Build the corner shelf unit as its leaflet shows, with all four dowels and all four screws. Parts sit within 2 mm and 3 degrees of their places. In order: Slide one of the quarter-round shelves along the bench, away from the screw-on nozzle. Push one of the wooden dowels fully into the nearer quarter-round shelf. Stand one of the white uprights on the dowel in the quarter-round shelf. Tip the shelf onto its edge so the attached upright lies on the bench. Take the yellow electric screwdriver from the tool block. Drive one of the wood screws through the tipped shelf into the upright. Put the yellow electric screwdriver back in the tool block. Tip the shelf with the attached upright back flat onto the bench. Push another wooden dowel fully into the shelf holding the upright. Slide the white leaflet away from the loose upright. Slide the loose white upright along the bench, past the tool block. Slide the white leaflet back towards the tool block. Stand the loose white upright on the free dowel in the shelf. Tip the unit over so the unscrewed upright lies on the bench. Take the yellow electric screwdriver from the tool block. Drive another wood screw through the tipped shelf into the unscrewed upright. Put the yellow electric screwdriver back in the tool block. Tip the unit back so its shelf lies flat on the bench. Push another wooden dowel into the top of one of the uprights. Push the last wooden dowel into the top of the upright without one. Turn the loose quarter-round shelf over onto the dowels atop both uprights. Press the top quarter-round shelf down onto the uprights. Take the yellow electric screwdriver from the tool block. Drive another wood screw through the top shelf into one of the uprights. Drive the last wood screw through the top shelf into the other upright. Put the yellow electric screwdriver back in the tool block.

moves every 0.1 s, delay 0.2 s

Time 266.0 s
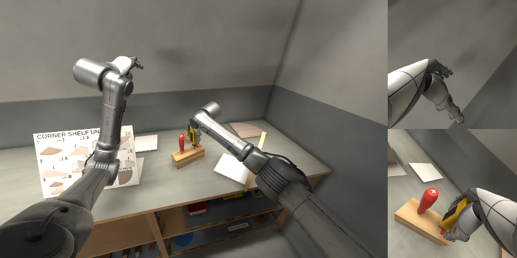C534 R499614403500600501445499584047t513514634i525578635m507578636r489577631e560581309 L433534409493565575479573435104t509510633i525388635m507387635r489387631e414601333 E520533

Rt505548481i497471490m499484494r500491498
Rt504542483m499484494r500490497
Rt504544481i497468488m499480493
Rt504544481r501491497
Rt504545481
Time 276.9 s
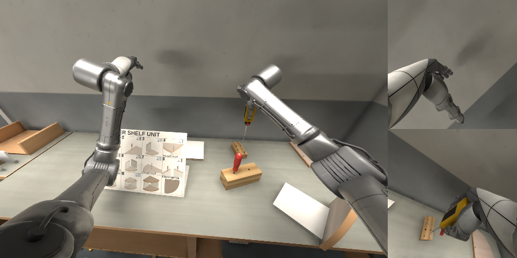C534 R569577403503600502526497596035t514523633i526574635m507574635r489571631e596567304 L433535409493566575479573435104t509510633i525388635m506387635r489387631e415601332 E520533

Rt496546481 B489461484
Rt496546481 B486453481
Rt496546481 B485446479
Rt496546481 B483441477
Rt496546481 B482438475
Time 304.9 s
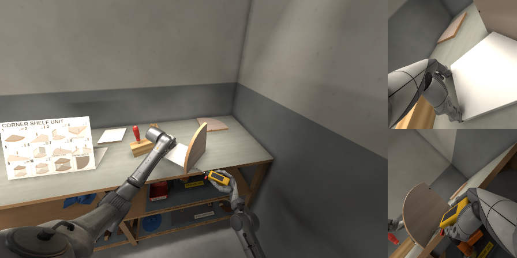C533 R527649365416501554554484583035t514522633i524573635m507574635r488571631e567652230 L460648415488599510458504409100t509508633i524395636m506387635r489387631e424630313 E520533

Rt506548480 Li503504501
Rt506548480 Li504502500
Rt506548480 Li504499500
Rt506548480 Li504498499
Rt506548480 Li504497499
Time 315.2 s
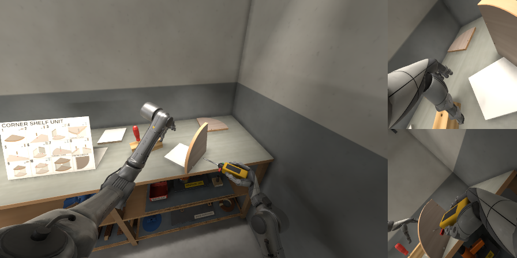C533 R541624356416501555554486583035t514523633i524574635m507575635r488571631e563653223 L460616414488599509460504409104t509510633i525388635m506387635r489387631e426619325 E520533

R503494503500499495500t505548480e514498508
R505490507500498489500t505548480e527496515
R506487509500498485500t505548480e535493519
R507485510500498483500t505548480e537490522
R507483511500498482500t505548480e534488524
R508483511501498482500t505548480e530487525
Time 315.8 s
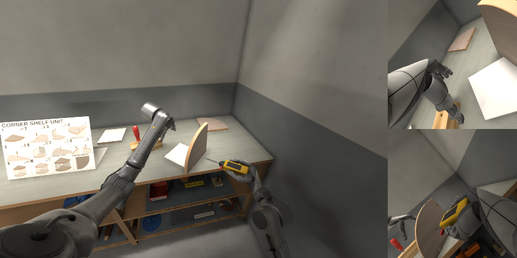C533 R543621359416513553550479584035t514523633i524574635m507575635r488571631e573651228 L460616414488599509460504409104t509510633i525388635m506387635r489387631e426619325 E520533

R508483510501498483500t505548480
R509482510500498482500t505548480
R510481510500499482500t505548480
R511480510500499482500t505548480
R512479509500499482500t505548480
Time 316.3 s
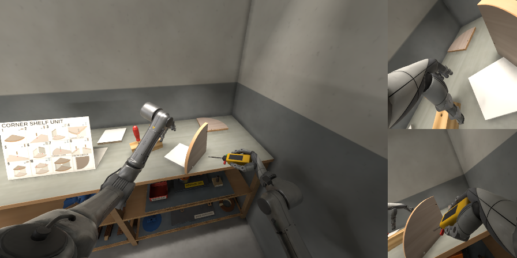C533 R547614365423540550537464585035t514523633i524574635m507575635r488571631e588644240 L460616414488599509460504409104t509510633i525388635m506387635r489387631e426619325 E520533

R513478509500500482500t505548480
R515476508500501482500t505548480e521478525
R517475508500501482500t505548480e517478525
R518473507500502482500t505548480e519475524
R519472506500503482500t505548480
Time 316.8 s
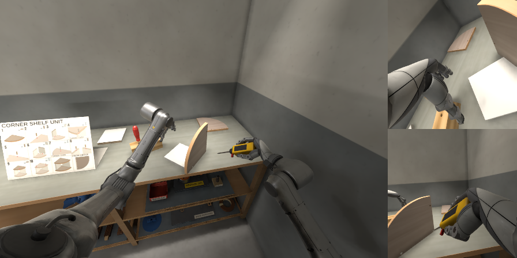C533 R554605371440563550523454586035t514523633i524574635m507574635r488571631e601633253 L460616414488599509460504409104t509510633i525388635m506387635r489387631e425619325 E520533

R519469505500503482500t505548480
R521467504500503482500t505548480
R522465502500504483500t505548480
R523462500500505483500t505548480
R523459499500506483500t505548480
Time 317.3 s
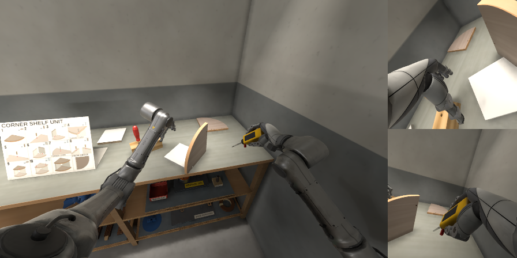C533 R565591375467579552510448585035t514523633i524574635m507574635r488571631e612618265 L460616414488599509460504409104t509510633i525388635m506387635r489387631e425619325 E520533

R524457498500507483500t505548480
R523458497500507484500t505548480
R522461496500506485500t505548480
R517470497500505488500t505548480
R512479498500503492500t505548480
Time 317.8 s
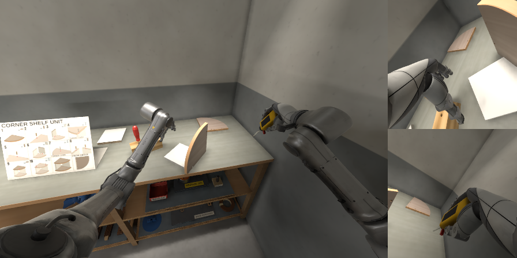C533 R579571375498584554504446584035t514523633i525574635m507574635r488571631e622599274 L460616414488599509460504409104t509510633i525388635m506387635r489387631e425619325 E520533

R506489498500502496500t505548480
Rt505548480
Rt505548480
R499498499t505548480
Rt505548480 L501498499
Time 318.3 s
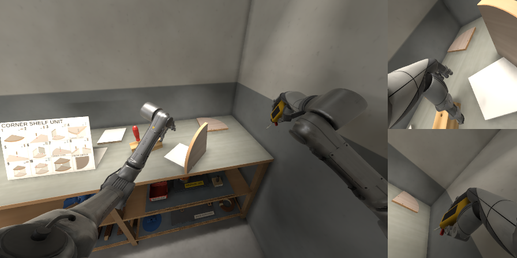C533 R586562375512584553501446584035t514523633i525574635m507575635r488571631e625590277 L460616414488599509460504409104t509510633i525388635m506387635r489387631e425619325 E520533

Rt505548480 L504491499502500500500
Rt505548480 L510483499504499499500
Rt505548480 L517472499507498499500
Rt505548480 L523463499509498499500
Rt505548480 L527458499511498499500
Rt505548480 L528456498511498498500
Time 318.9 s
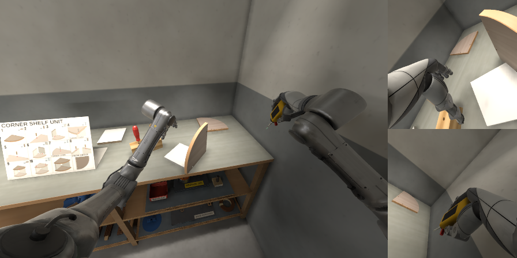C534 R585561375512584553501446584035t514523633i525574635m507575635r488571631e624590277 L464609415489598515461509408104t509510633i525388635m506387635r489387631e428618326 E520533

Rt505548480 L529456496511499497500
Rt505548480 L531457494512499497500
Rt505548480 L532458492512500496500
Rt505548480r501495499 L531460490512500496500
Rt505548480 L530462487511501495500
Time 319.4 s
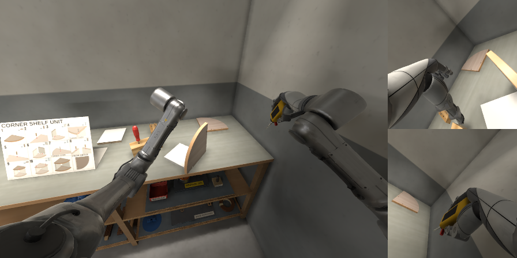C533 R585562375512584553501446584035t514523633i525574635m507575635r488571631e624590277 L480587415492594534465529411104t509510633i525388635m506387635r489387631e437612333 E520533

Rt505548480r501494499 L528465486510501495500
Rt505548480 L522474488508501496500
Rt505548480 L515482492506500497500
Rt505548480r501493498 L507491496
Rt505548480
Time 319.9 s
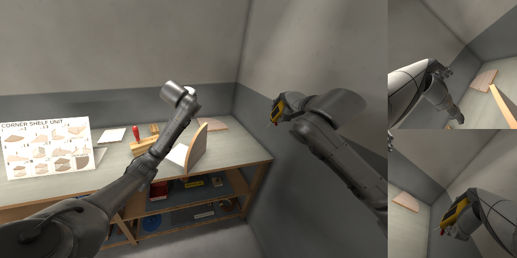C533 R585562375512584553501446584035t514523633i525574635m507574635r488571631e624590277 L495568410499586551467548419104t509510633i525388635m506387635r489387631e447608336 E520533

Rt505548480 L499499499
R499498498t505548480
Rt505548480
Rt505548480
Rt505548480
Rt505548480 L498499499
Rt505548480
Rt505548480
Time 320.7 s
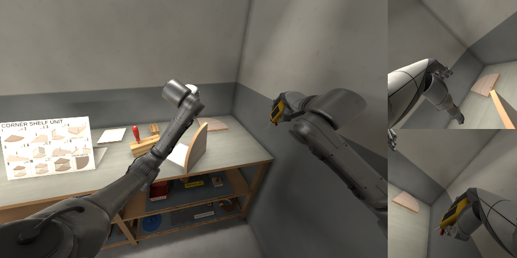C533 R585562375512584553501446584035t514523633i525574635m507574635r488571631e624590277 L497566409501585553468551420104t509510633i525388635m506387635r489387631e449608336 E520533

Rt505548480
Rt505548480 L500499498
Rt505548480 B500501503
Rt505548480 B502505512
Rt505548480 B504510525
Rt505548480 B505515538
Rt505548480 B506519551
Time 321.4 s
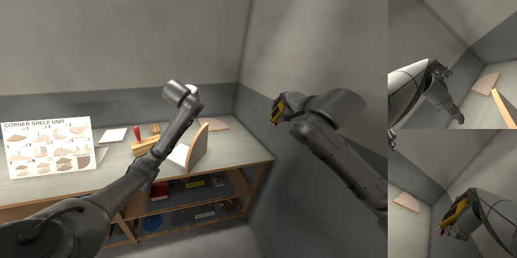C533 R585562375512584554501446584035t514523633i525574635m507574635r488571631e623590277 L497565409500584553467551420104t509510633i525388635m507387635r489387631e448608337 E520533

Rt505548480 B507523560
Rt505548480 B508526568
Rt505548480 B509528573
Rt505548480 B509529576
Rt505548480 B509529577
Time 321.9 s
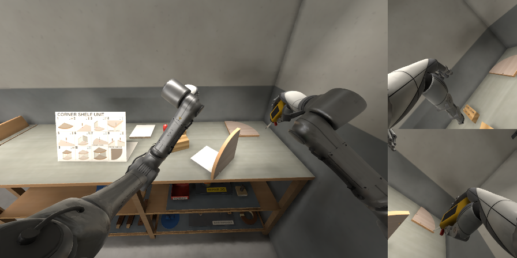C533 R585562375512584553501446584035t514523633i525574635m507574635r488571631e624590277 L497566409500585553468551420104t509510633i525388635m506387635r489387631e448608336 E520533

Rt505548480 B509528575
Rt505548480 B508526569
Rt505548480 B508524561
Rt505548480 B507520552
Rt505548480 B505516541
